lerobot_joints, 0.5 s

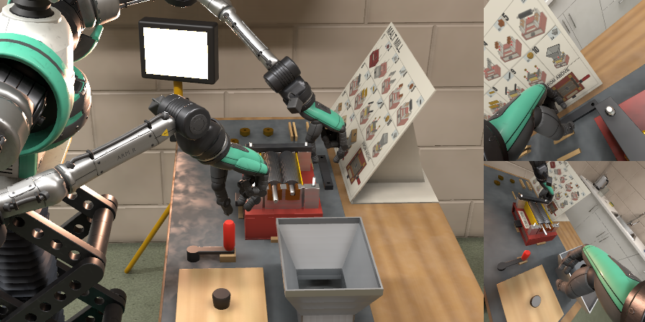R joints -27 82 44 132 89 -63 3, 415 -270 203, 0 0 -100, 82 57 0, 18, tips 15 31 124, 23 63 125, 6 64 125, -10 40 66, -21 39 60. L joints 110 34 -125 88 60 -43 74, 627 150 55, -1 0 -100, -100 0 1, 18, tips 15 -24 125, 15 -70 125, 7 -44 74, -10 -41 66, -22 -39 60. Torso joints 215. Base. Camera 385 -1299 858, 3 87 -49, 100 -4 0
{"right_j1.pos": -27.0, "right_j2.pos": 82.4, "right_j3.pos": 43.7, "right_j4.pos": 132.1, "right_j5.pos": 88.6, "right_j6.pos": -62.7, "right_j7.pos": 3.0, "right_grip.pos": 19, "right_thumb_x.pos": 15.2, "right_thumb_y.pos": 30.8, "right_thumb_z.pos": 124.3, "right_index_x.pos": 23.4, "right_index_y.pos": 63.4, "right_index_z.pos": 125.0, "right_middle_x.pos": 5.7, "right_middle_y.pos": 63.7, "right_middle_z.pos": 125.0, "right_ring_x.pos": -10.1, "right_ring_y.pos": 40.2, "right_ring_z.pos": 65.9, "right_little_x.pos": -21.1, "right_little_y.pos": 38.8, "right_little_z.pos": 59.5, "left_j1.pos": 109.7, "left_j2.pos": 34.1, "left_j3.pos": -124.9, "left_j4.pos": 88.3, "left_j5.pos": 60.0, "left_j6.pos": -43.3, "left_j7.pos": 74.4, "left_grip.pos": 19, "left_thumb_x.pos": 15.2, "left_thumb_y.pos": -23.8, "left_thumb_z.pos": 124.6, "left_index_x.pos": 14.9, "left_index_y.pos": -70.4, "left_index_z.pos": 125.1, "left_middle_x.pos": 6.7, "left_middle_y.pos": -43.7, "left_middle_z.pos": 74.1, "left_ring_x.pos": -9.9, "left_ring_y.pos": -40.7, "left_ring_z.pos": 65.7, "left_little_x.pos": -21.5, "left_little_y.pos": -38.8, "left_little_z.pos": 59.5, "t1.pos": 215.3, "forward.pos": 0.0, "left.pos": 0.0, "turn_left.pos": 0.0}

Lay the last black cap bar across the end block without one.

{"right_j1.pos": -27.0, "right_j2.pos": 82.4, "right_j3.pos": 43.8, "right_j4.pos": 132.1, "right_j5.pos": 88.6, "right_j6.pos": -62.7, "right_j7.pos": 3.0, "right_grip.pos": 19, "right_thumb_x.pos": 15.2, "right_thumb_y.pos": 31.3, "right_thumb_z.pos": 124.3, "right_index_x.pos": 23.3, "right_index_y.pos": 63.3, "right_index_z.pos": 125.0, "right_middle_x.pos": 5.8, "right_middle_y.pos": 63.7, "right_middle_z.pos": 124.9, "right_ring_x.pos": -10.2, "right_ring_y.pos": 40.2, "right_ring_z.pos": 66.0, "right_little_x.pos": -21.6, "right_little_y.pos": 38.7, "right_little_z.pos": 59.9, "left_j1.pos": 105.6, "left_j2.pos": 33.8, "left_j3.pos": -123.3, "left_j4.pos": 86.5, "left_j5.pos": 56.4, "left_j6.pos": -43.1, "left_j7.pos": 76.1, "left_grip.pos": 19, "left_thumb_x.pos": 15.4, "left_thumb_y.pos": -23.8, "left_thumb_z.pos": 124.7, "left_index_x.pos": 14.8, "left_index_y.pos": -70.2, "left_index_z.pos": 125.0, "left_middle_x.pos": 6.6, "left_middle_y.pos": -43.3, "left_middle_z.pos": 73.9, "left_ring_x.pos": -9.9, "left_ring_y.pos": -40.7, "left_ring_z.pos": 65.7, "left_little_x.pos": -21.4, "left_little_y.pos": -39.2, "left_little_z.pos": 59.4, "t1.pos": 215.1, "forward.pos": 0.0, "left.pos": 0.0, "turn_left.pos": 0.0}
